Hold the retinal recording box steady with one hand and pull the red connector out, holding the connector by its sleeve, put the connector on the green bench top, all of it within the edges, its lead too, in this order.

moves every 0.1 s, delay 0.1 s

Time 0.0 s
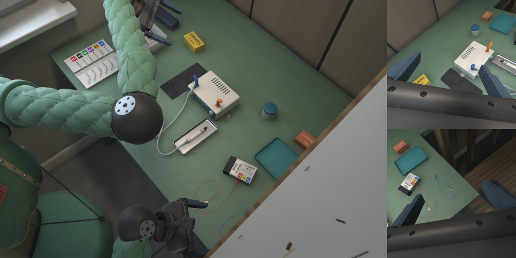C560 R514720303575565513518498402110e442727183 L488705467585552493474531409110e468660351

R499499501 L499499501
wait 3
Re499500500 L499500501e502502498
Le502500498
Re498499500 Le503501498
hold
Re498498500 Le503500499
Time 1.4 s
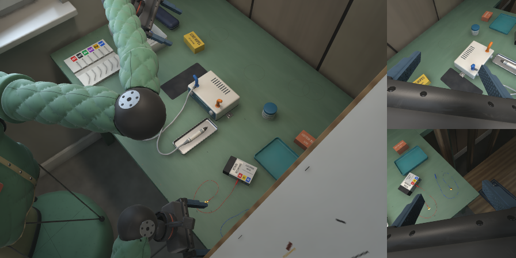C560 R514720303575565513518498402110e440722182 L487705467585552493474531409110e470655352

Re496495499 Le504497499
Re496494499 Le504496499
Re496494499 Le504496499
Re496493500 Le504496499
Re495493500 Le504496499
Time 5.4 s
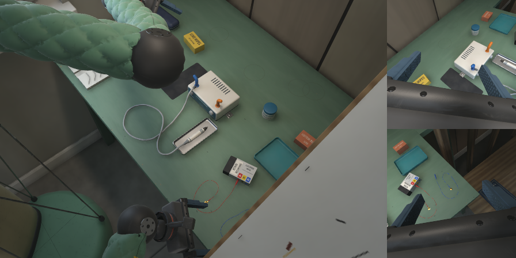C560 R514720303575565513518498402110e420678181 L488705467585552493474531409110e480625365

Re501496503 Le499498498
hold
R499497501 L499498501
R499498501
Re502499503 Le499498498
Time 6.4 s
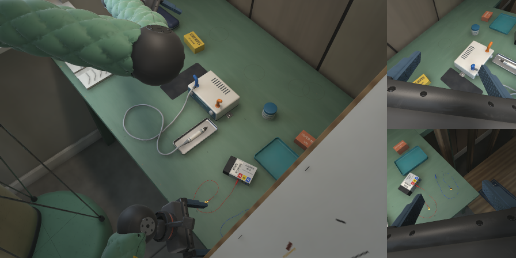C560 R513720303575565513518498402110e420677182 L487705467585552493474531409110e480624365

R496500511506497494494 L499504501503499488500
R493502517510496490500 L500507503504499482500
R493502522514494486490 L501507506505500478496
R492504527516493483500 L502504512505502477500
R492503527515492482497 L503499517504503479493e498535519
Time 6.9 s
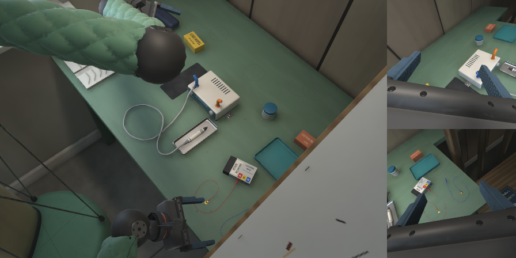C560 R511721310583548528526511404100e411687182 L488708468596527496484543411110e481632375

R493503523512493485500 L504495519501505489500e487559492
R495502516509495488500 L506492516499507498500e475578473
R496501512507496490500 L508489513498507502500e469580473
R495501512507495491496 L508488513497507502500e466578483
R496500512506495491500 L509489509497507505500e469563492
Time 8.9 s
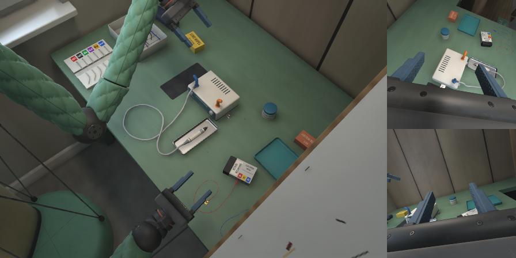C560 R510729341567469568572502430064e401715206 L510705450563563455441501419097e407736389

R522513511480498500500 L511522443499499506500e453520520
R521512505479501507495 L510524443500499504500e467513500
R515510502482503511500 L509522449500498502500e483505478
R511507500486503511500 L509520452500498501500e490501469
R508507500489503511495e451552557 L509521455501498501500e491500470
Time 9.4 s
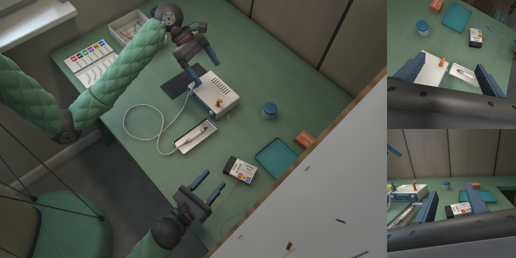C560 R521736345567498574573484434052e396723214 L516718421558569456443496418094e390742386

R509507499488505513500e452552572 L510525452501497501500e483504483
R509511497487507516495e465540573 L510528450501496500500e477506492
R510512496486508519500e482526565 L510531450502496499500e475507502
R509512497487508520494e498514554 L511531449502497499497e480504497
R508513497487508521500 L512535448502496499500e482504501
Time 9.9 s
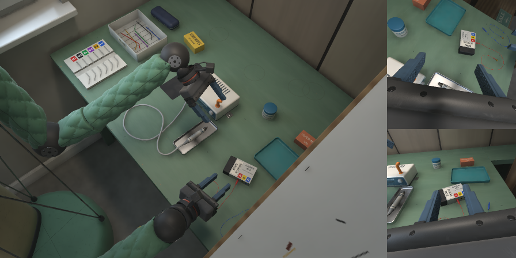C560 R526742343569533565571489430036e380741246 L522733395559571462448498415094e378745381

R507513497488508521495 L512535450502496498500e487502496
R505514498490506519500 L510533459e492502499
R504514501492504516495 L509529468500498499500e498500495
R504513503494501511500 L508523480e502499495
R502511504496500507500 L505514489
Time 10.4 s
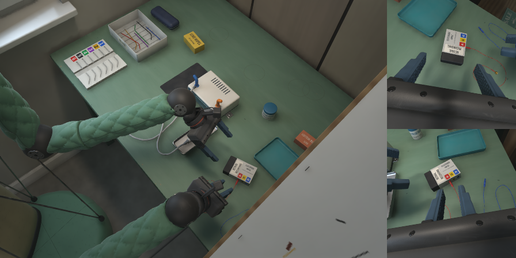C560 R530750342558565549565499424026e389741258 L528750372562571466452500412091e373746378

R500505503 L502506497
hold
hold
hold
L499498500
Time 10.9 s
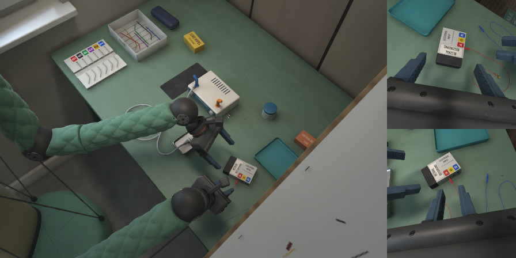C560 R530752343555568548566500425026e390740259 L529753371563570466452500412091e373745378

hold
L499497500
R499498500
hold
R499498500
hold
R499498500500499500494 L499499500500500500487
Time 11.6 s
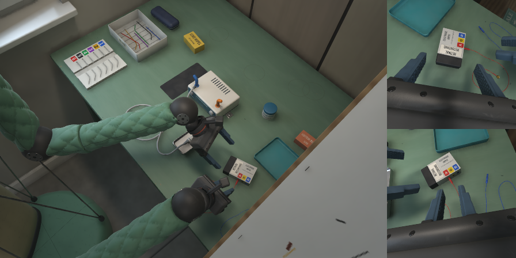C560 R530752343555568548566500425026e390740259 L529753371563570466452500412091e373745378

R503501501500496500500 L501503499
R508504502500491500500 L503509498
R511508504500488500500 L505513497
R511509506500487500500 L507515497
R509512509500485500500 L507517497
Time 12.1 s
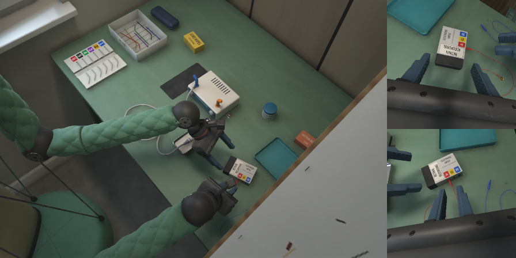C560 R534756345547569556577500436020e399736254 L532759369562570466452500412078e374745377

R508512510501484500500 L506517496500500500500
R506512511501487500500 L505516496
R505510510500492500500 L505515497e509498504
R502508509500496500500 L504510498e509499510
R501504506 L502506499e508500513
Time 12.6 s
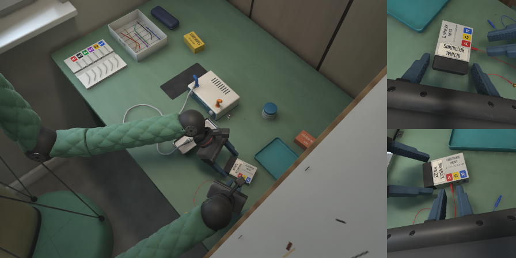C560 R538763350535568564588500452020e408732254 L535767367562571466452500412078e376745378

R500501503 L500502500e507501510
hold
hold
L499499500500500500476
L499499500
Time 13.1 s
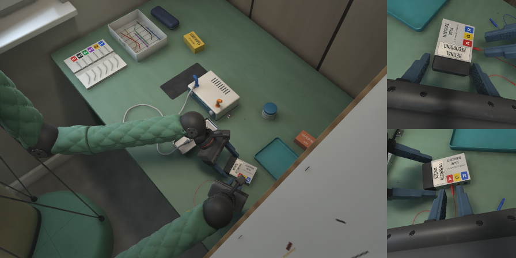C560 R538763351535568564588500452020e408732254 L536768367562571466452500412077e376745381

hold
hold
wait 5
R498498501
hold
hold
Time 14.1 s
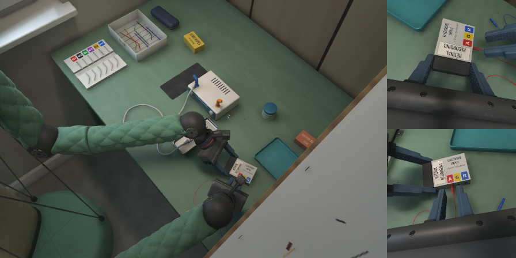C560 R538763351535568564588500452020e408732254 L536768367562571466452500412064e376745381

hold
R501503502500500500495
R502507504
R502509506
R502507505e505499511
R501505503e504499510
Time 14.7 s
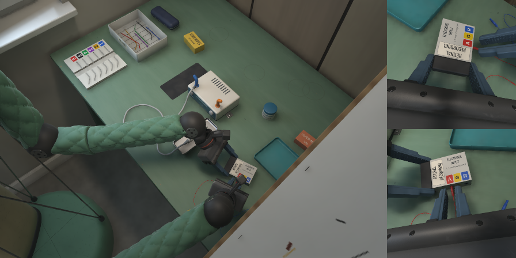C560 R539767353535568564588500452015e409732257 L536768367562571466452500412064e376745381

R500503502
hold
R499499501
R499499500499500500485
hold
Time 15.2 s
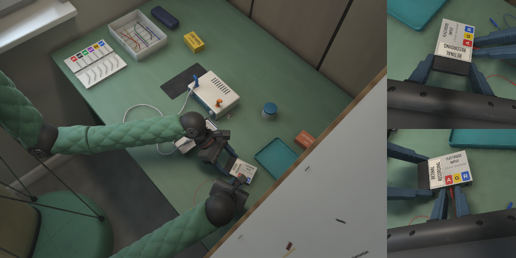C560 R540768353535568564588500452015e409732258 L536768367562571466452500412064e376745381

R499498500
hold
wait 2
R498498499
R497498497
R496498495
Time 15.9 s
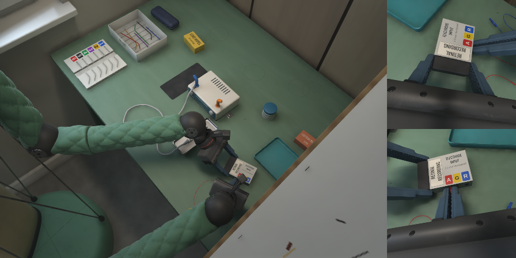C560 R539768353535569564588500452003e409732258 L536768367562571465452500413064e376745381

R496498494
R495498492
R494498490
R494499490
R495499492
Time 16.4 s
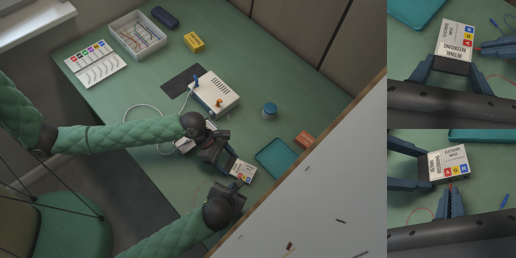C560 R537768349535569564588500452003e406733254 L536768367562571466452500412064e376745380

R496498496
hold
hold
hold
R498499498497500501500
R497500496493500503500
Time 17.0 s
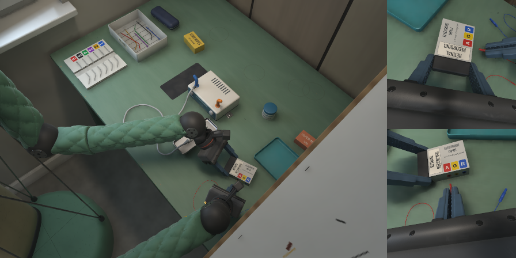C560 R536768348535569564588500452003e406733253 L536768367562571466452500412064e376745381

R497501495491500505500
R497502495491500506500
R498502497492500504500
R498502499494500503500
hold
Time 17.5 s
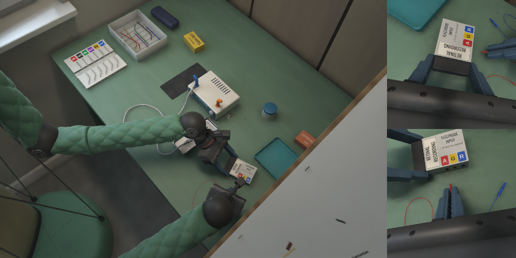C560 R535770346529580553588500452003e411730252 L536768367562571466452500412064e376745381

hold
R499499500500500500517 L499498500500500500514
hold
hold
hold
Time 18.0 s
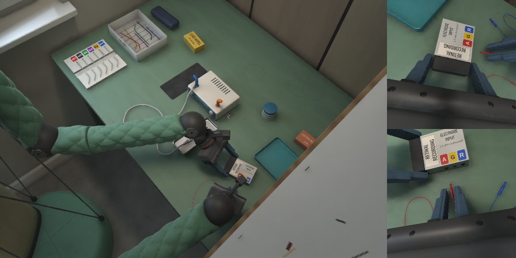C560 R535770346528581552588500452020e411730252 L536768367562571466452500412078e376745380

R500498500
R499494500501500499500 L498494501
R498487499502500498508 L497488502
R494475498503500498500e497501497 L494477503
R491463496505500497509e494502494 L490466505
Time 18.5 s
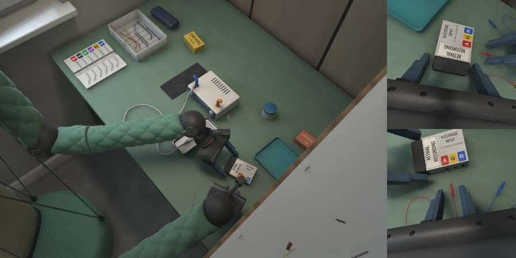C560 R535767345529579553588500452028e410730251 L535765368562571466452500412078e375745380

R486455496507500496500e491502490 L487459506
R482452496508500496508e489503487 L485455508
R481453496508500496500e488503488 L484456509
R481459496507500496500e489503490 L485462509
R488475498 L491477505
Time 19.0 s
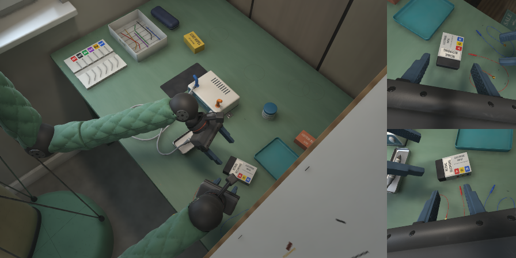C560 R527743343535570563588500452045e402732243 L528744372562571466452500412078e374746381

R495491500
L500499501
hold
hold
hold
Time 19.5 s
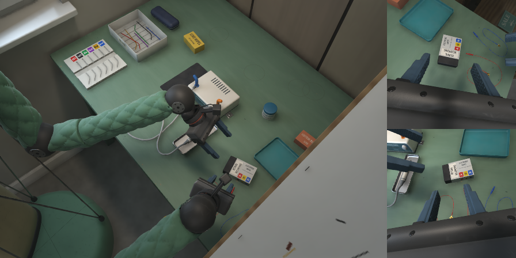C560 R525740342536568564588500452045e401733243 L527740373562571466452500412078e374746381

L497498500
hold
hold
hold
L499499501
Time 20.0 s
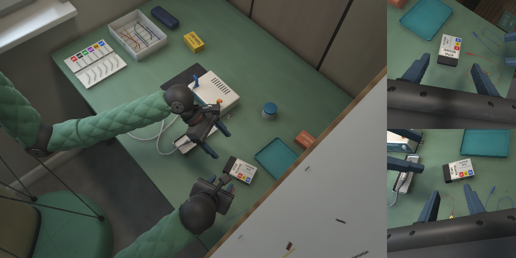C560 R525740342536568564588500452045e401732243 L526740372562571466452500412078e374746381

L499499501
hold
hold
hold
hold
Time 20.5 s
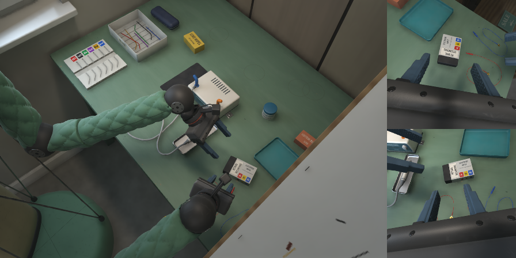C560 R525740342536568564588500452045e401732243 L526740373562571466452500412078e374746381

hold
hold
hold
hold
hold
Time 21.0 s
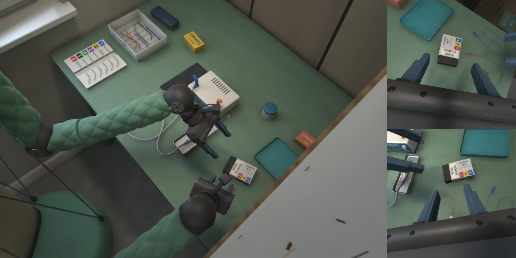C560 R525740342536568564588500452045e401732243 L526740373562571466452500412078e374746381

done
